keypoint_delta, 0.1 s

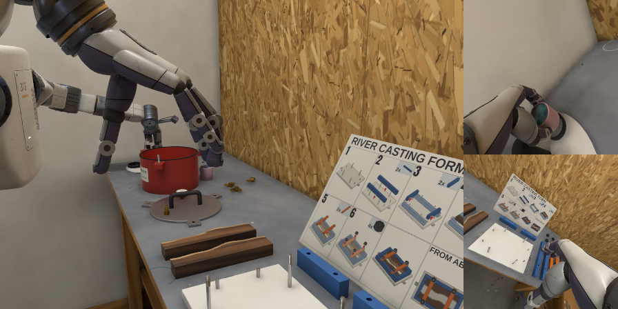R -84 103 404, 0 100 0, 95 0 30, 96, tips 15 -12 123, 21 106 124, 4 106 125, -13 107 122, -28 104 102. L -340 380 1651, -2 98 20, 14 20 -97, 46, tips 15 -17 124, 24 -78 125, 6 -78 125, -11 -43 56, -22 -42 51. Camera 450, 0 24 97, 100 2 0

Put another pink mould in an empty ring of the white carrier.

R500500500 L498502500496497514499503485t501485498i499507499m500506499r500500500l500500500
